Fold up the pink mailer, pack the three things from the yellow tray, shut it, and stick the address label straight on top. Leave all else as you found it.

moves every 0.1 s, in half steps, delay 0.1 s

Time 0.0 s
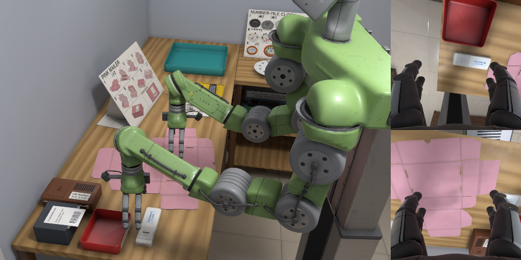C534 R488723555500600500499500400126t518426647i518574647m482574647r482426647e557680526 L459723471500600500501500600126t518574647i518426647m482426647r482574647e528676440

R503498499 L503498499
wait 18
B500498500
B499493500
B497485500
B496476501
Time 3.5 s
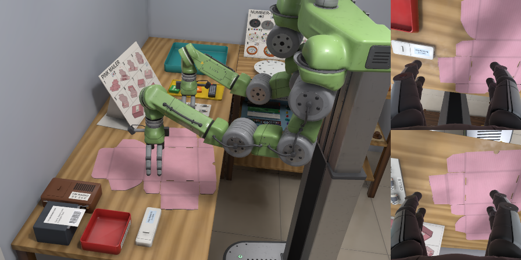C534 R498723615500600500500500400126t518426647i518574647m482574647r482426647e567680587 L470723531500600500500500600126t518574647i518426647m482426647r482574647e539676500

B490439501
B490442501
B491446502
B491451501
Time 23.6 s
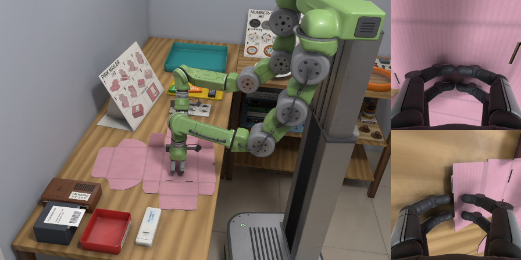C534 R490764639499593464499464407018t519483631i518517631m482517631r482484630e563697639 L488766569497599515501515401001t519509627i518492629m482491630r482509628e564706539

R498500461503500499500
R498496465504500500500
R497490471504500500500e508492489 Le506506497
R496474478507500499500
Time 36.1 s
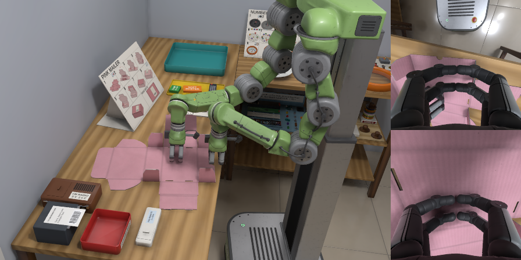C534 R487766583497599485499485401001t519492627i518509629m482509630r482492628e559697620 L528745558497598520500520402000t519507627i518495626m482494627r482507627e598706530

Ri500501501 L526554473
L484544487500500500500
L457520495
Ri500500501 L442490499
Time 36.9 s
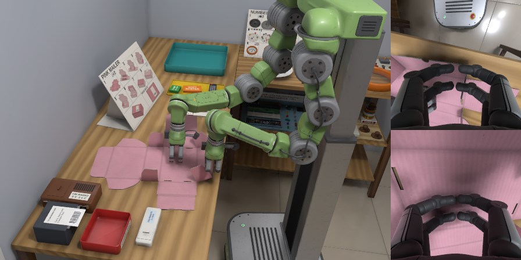C534 R486766583496599485499485401001t518492627i518509629m482509630r482492628e559697620 L520748553496598521500521402006t519511631i518489631m482489630r482507628e598707531

L419504503r500506505
Rt500497504m500501500r500498503 L421514504r500507505
L436520502r500508506
L462516500r500508506
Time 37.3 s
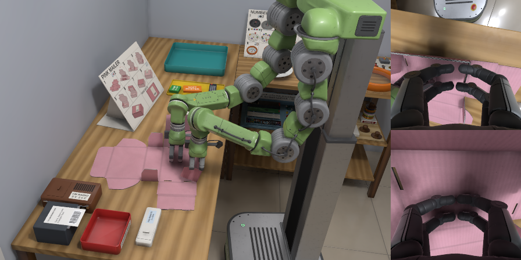C534 R486766583497599485499485401001t518492627i518509629m482510630r482492628e559697620 L506747553496598521500521402006t519511631i518489631m482489630r482508628e582706533

Lr500507505
hold
Lr500504502
hold
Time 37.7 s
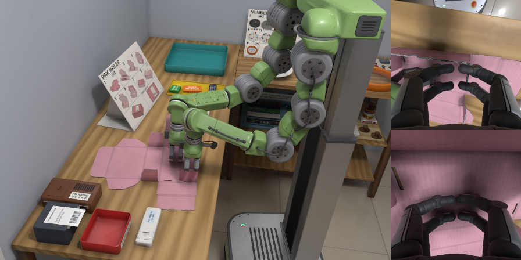C534 R486766583497599485499485401001t518492627i518509629m482510630r482492628e559697620 L502748553496598521500521402006t519511630i518489631m482489630r482513632e578706533

L495498493t500505500i500495500m500495500r500508501
L487478473503504499500t500507501i500494500m500494500r500510501
L476466447504506497500t500506500r500509500
L470482423504504497500t500503500i500497500r500504499
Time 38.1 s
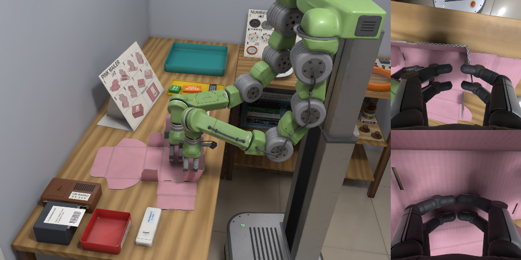C534 R486766583497599485499485401001t518492627i518509629m482510630r482492628e559697620 L500745550496598522498522402015t519516631i518485631m482485630r482520633e577706533

L468504411504500497500r500497498
L469516404504500497500t500499500r500495498
L467514404504500497500
L469516404504500497500
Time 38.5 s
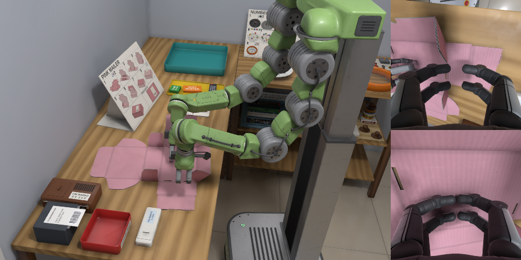C534 R486766583497599485499485401001t518492627i518509629m482510630r482492628e559697620 L495745532498597525497525403018t519517631i518483631m482483630r482519631e570703529

L471524410502500496500
L473544422496500498500
L479564441491500500500
L488584467485500499500
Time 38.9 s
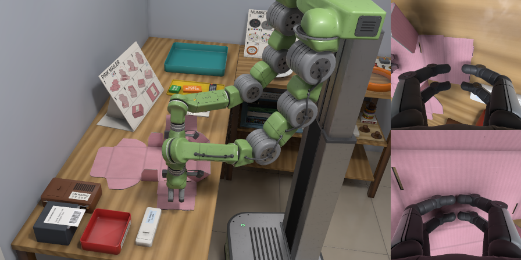C534 R486766583497599485499485401001t518492627i518509629m482510630r482492628e559697620 L489752515500597526498526403018t519517631i518483631m482483630r482517631e561701523

L495586488484500501500
L498564504
L499536511495498502500
L499514520
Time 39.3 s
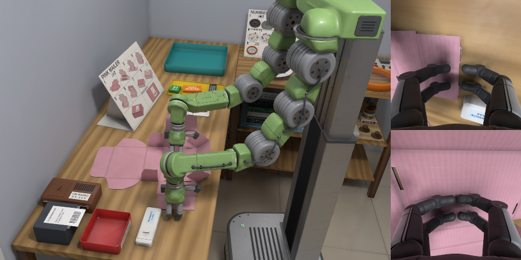C534 R486766583497599485499485401001t518492627i518509629m482510630r482492628e559697620 L488766512500598518498518402018t519516630i518483631m482483630r482517630e561703523

L501510523t500501501
L500506518r500500501
L500502513503500499500
L501492512505500498500
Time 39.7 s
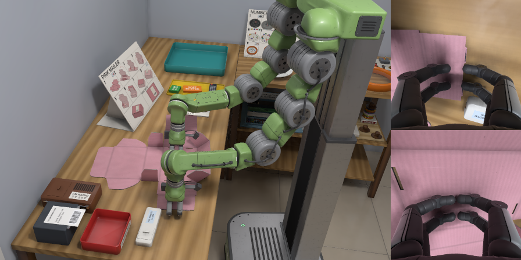C534 R486766583497599485499485401001t518492627i518509629m482510630r482491628e559697620 L488766514500599517498517401020t519519631i518483631m482483630r482519631e562703524

L500478513507500499500
L500464518509500500500t500496499r500496499
L499458527510500498500t500495498r500494498
L499458536512500499500t500493498
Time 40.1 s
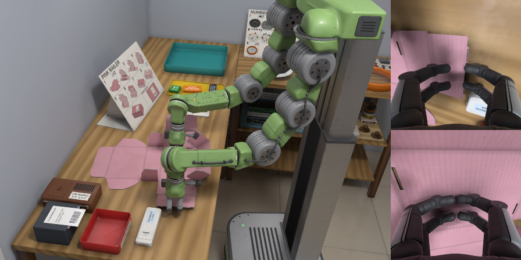C534 R486766583497599485499485401001t518492627i518509629m482510630r482491628e559697620 L488761515499598520498520402023t519521633i518483631m482483630r482521633e562703524

Rr500499502 L498464542512500499500t500492497r500492497
Rt500498503i500500501m500499500 L499474545510500498500t500494497i500502499m500502499r500494497
Rt500499503r500500502 L500486534508500497500i500505498m500505498r500492497
L500498500508500497500t500496499i500506497m500505498r500495498
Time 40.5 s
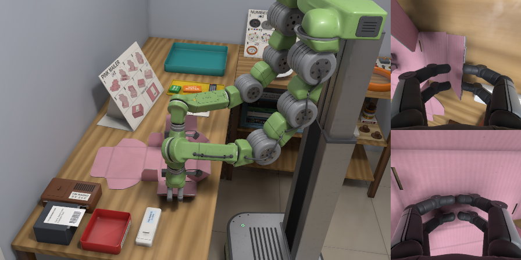C534 R486766583497599485499485401001t518492627i518509629m482510630r482491628e559697620 L488751520499597526498526403018t519518629i518484630m482484630r482517629e562702524

L499520463510500498500m500505498r500496499
L497554442514500499500t500501502i500496502m500496502r500502502
Rt500497504i500500501 L498574449514500499500
Rm500501500r500498503 L498564474509500500500i500495502m500495502
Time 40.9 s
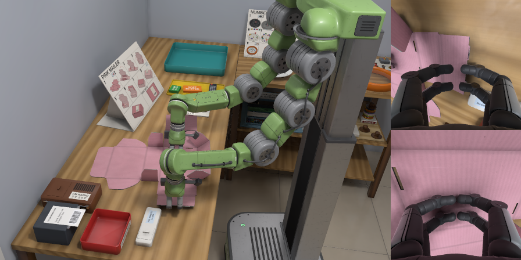C534 R486766583497599485499485401001t518493627i518509629m482509630r482492627e559697620 L488756515500595532498532405011t519515629i518488628m482488629r482514629e560701521

Ri500501501 L498538504
L498516526
L498506538
L500504543498500499500
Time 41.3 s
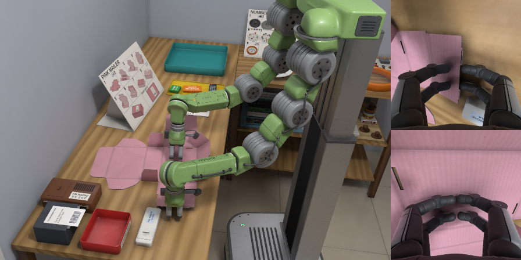C534 R486766583497599485499485401001t518492627i518509629m482510630r482492628e559697620 L488764514500593536498536407018t519517631i518483630m482483631r482517630e559701520

L501502541496500498500
Rr500498503 L499496536496500500500
L498486530496500500500
L498472521494500499500
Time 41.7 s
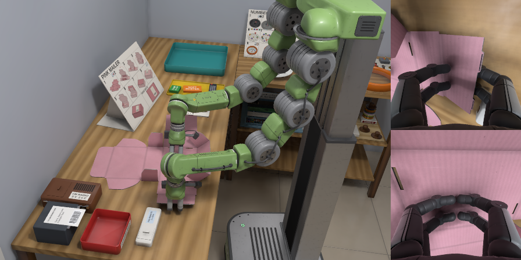C534 R486766583497599485499485401001t518492627i518509629m482510630r482492628e559697620 L489763522500594533498533406018t519517631i518483630m482483631r482517631e561703523

L499458520492500498500
L498448521494500499500
L498442530496500500500
L496438541
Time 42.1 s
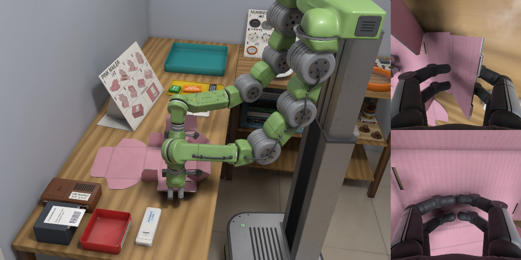C534 R486766583497599485499485401001t518492627i518509629m482510630r482492628e559697620 L489754526500596528498528404018t519517631i518483630m482483631r482517631e562703526

L497438553498502499500
L499444567498502499500t500500499
L499454579496500498500
L499470588496500498500r500499499
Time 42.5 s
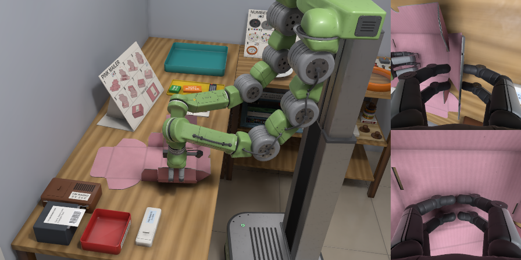C534 R486766583497599485499485401001t518492627i518509629m482510630r482492628e559697620 L489742537500597526498526404018t519517631i518483630m482483631r482517631e563701529

L497478587496500500500
L497478578496500500500
L498464560
L498440530
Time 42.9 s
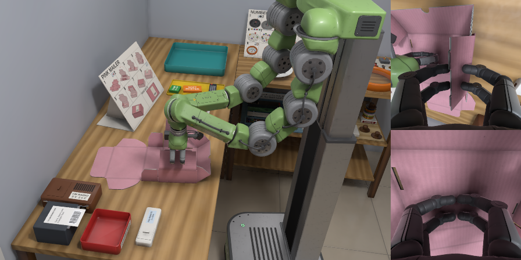C534 R486766583497599485499485401001t518492627i518509629m482510630r482492628e559697620 L489736554500597522498522403018t519517630i518483630m482483631r482517630e562700534

L496432507
L496456498
L497486496
hold
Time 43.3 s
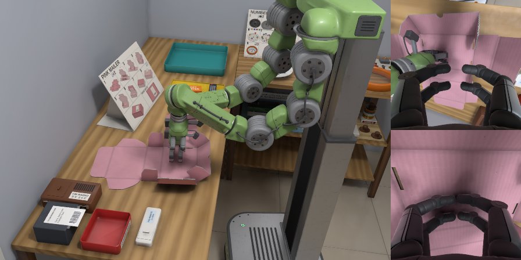C534 R486766583497599485499485401001t518493627i518509629m482510630r482492628e559697620 L490726556500597523498523403018t519517630i518483630m482483631r482517630e559695535

hold
L454518496500500504500t500496500i500504500m500504500r500496500
L413530493499500511500t500495500i500505500m500505500
L387536490500500513500m500505500r500496500
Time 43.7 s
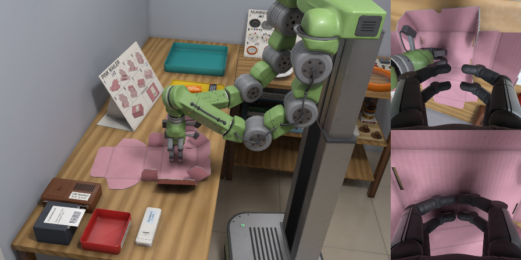C534 R486766583497599485499485401001t518493627i518509629m482510630r482492628e559697620 L484727556498597523497523403015t519515630i518485630m482485631r482515630e557696535

L387538490499500515500t500499500i500501500m500501500r500499500
L389536491499498515500t500498499i500505498m500505498r500495498
L392536490500498518500t500500501i500501500m500501500r500498500
L395538490500500518500t500499500i500503499m500503499r500497499
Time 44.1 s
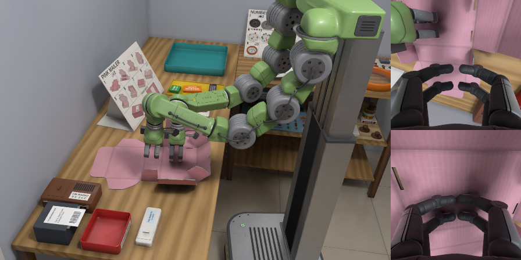C534 R486766583497599485499485401001t518493627i518509629m482510630r482492628e559697620 L465734554491597522496522402009t519513630i518488630m482488630r482512630e544694535

L403544492499500515500t500495498i500507497m500508496r500493497
L431558493499498511500t500499500i500501500m500501500r500499500
L466570496500498509500i500498502m500497502r500502502
L499572497
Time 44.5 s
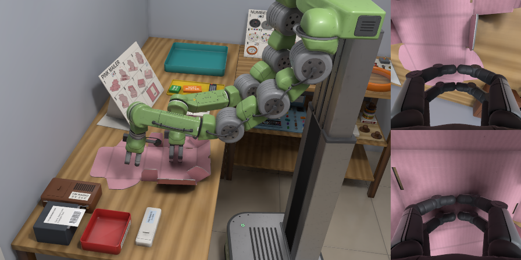C534 R486766583497599485499485401001t519493627i518509629m482510630r482492628e559697620 L446742553482596521494521402000t519509629i518493628m482493628r482507628e533688535

L519556499
L536522501m500499500
L546488499
L552472500
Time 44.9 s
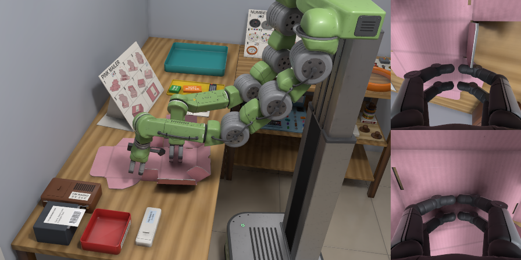C534 R486766583497599485499485401001t519493627i518509629m482510630r482492628e559697620 L449753553480596521494520402006t519511630i518490631m482489631r482510631e538692535

L561476500
L566486503
L568496504
L570508505t500501502
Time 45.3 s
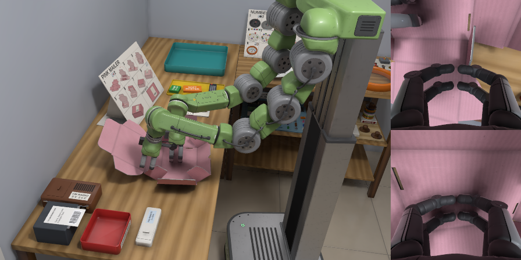C534 R486766583497599485499485401001t519493627i518509629m482510630r482492628e559697620 L459746553479595521493520402005t518510629i518490631m482489630r482510631e548698535

L568518504
L566532503t500503504
L559540504502500496500t500504504
L550538504502500488500t500505505
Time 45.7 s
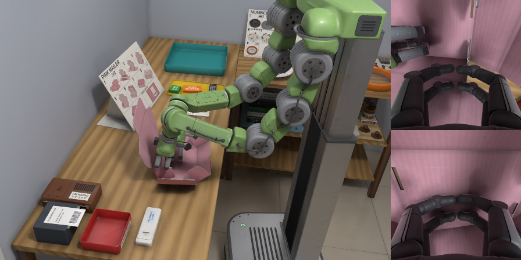C534 R486766583497599485499485401001t518493627i518509629m482510630r482492628e559697620 L475747554479596521494520402002t518508628i518490631m482489630r482510631e560703534

L540530501500500478500t500506505
L534522500502500471500t500506504
L536520501502500471500
L527518501501500480500t500499499r500504503
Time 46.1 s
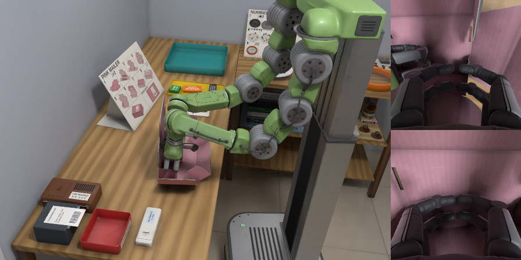C534 R486766583497599485499485401001t518493627i518509629m482510630r482492628e559697620 L482750554490597521496520402008t518513633i518490631m482489630r482507628e563704534

Lt500497498r500506505
Lr500508506
hold
L502516501503500495500r500510507
Lr500510508
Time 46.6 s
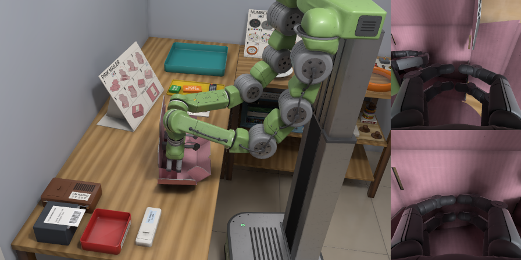C534 R486766583497599485499485401001t518493627i518509629m482510630r482492628e559697620 L486750554496598520497520402006t518511631i518490631m482489630r482507627e563704535

Lr500511508
R512522502 Lr500511508
R511480501t500496504i500502502m500501501r500497503 Lr500512508
R509436500t500495503i500503501m500502500r500495502 Lr500513508
R498396499t500496502i500503501m500503501
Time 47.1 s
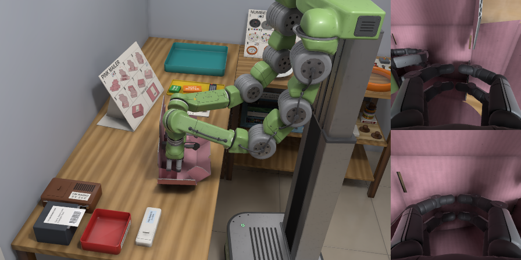C534 R488764583499599484499484401004t518490630i518510630m482510630r482490630e560697620 L485750554496598520498520402006t518511631i518490631m482489630r482507628e563704535

R504386502 Lr500514509
R509388505497502501500t500499500i500501500 Lr500515509
R527406512498502504500 Lr500516509
R559442529498500508500 Lr500516509
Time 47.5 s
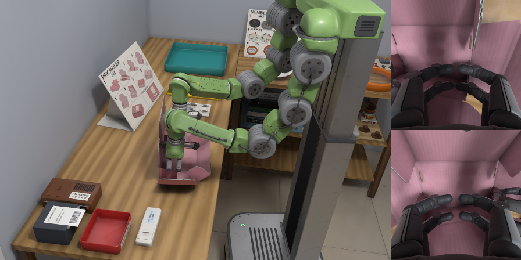C534 R489741584497598482499482402009t518487631i518513631m482513631r482487630e561694621 L485750554496598520497520402006t518511631i518490631m482489630r482508629e563704535

R588476544498500512500 Lr500517509
R600498551498500517500 L504520497
R595510550498500517500 Lr500517510
R583524548499500515500
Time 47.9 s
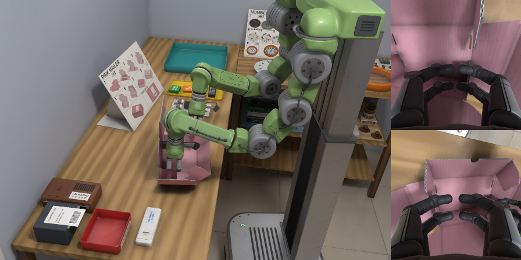C534 R506736593486597481501480402009t518487630i518513631m482513631r482487630e580696628 L485750554496598520497520402006t518511631i518490631m482489630r482509630e563704535

R548532541498500512500 Lr500517509
R492542523 Lr500517509
R450542505
R432530496502500496500
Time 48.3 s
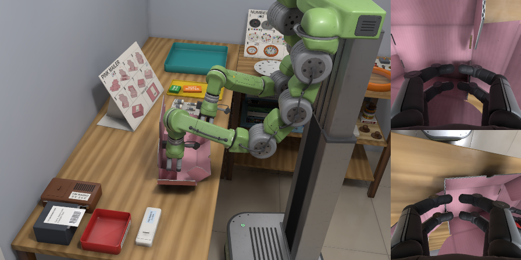C534 R512743600479596479502479402009t518487630i518513631m482513631r482487630e598699634 L485750554496598520497520402006t518511631i518490631m482489630r482511631e563704535

R435518495502500492500
R438516494500500487500 Lr500517508
R441524496500500482500t500497503
R444534495499500481500t500496504
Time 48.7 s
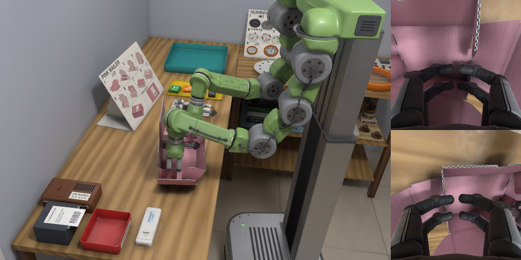C534 R500746599484597480501480402007t518490627i518513631m482513631r482487630e583699630 L485750554496598520497520402006t518511631i518490631m482489630r482510631e563704535

R454538496500500482500t500495505
R468538497500500487500t500494506
R483532498498500490500
Rt500493506
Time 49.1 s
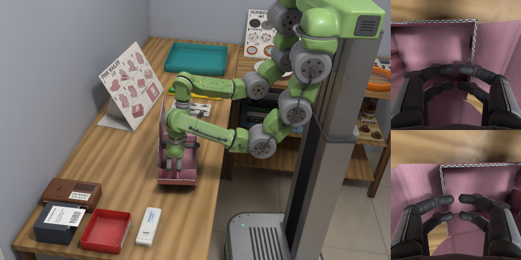C534 R490751598496598480499480402007t518490628i518513631m482513631r482488629e568697626 L485750554496598520497520402006t518511631i518490631m482489630r482510631e563704535

Rt500493506r500498503
Rt500492506
Rt500492507r500496504
Rt500491507r500496504 L505508496
Rr500496505 L506474492
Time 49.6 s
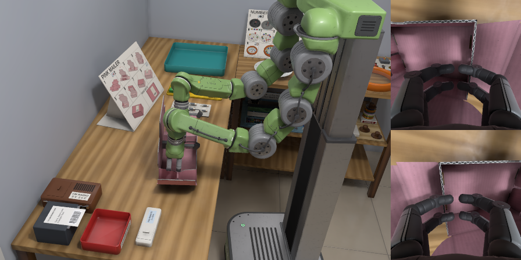C534 R490751599497598480498480402008t518489629i518513631m482513631r482489628e566697626 L485750554496598520497520402006t518511631i518490631m482489630r482510631e563704535

Rt500491507r500495505 L507438488
Rt500491506 L505414482502500496500r500506501
Rr500492506 L506414472499500497500r500490494
L504430450497500501500r500486493
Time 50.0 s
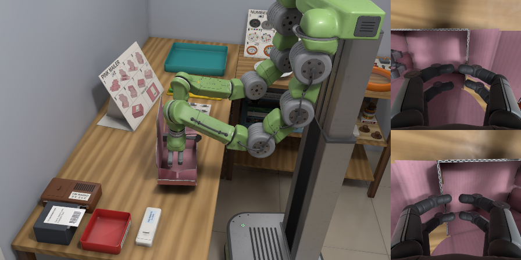C534 R489751598497598480498480402011t518486632i518513631m482513631r482491628e566697626 L487737551498598521497521402006t518511631i518490631m482489630r482525638e561702534

Rt500494504r500491506 L503446429495500502500r500488494
Rr500490507 L504460416493500501500
R508524502t500495504r500489507 L503464413493500501500
Rr500489507 L502466411495500502500
